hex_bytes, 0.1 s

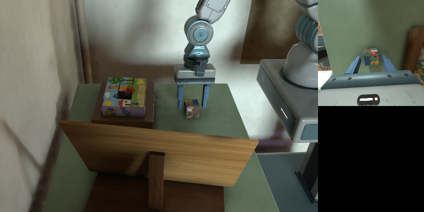R 115 578 822, 0 99 -11, -99 -1 -11, 62. Camera 612, 2 58 81, 100 -3 0

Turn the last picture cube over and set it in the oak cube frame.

7F27FC8008038F78026F9
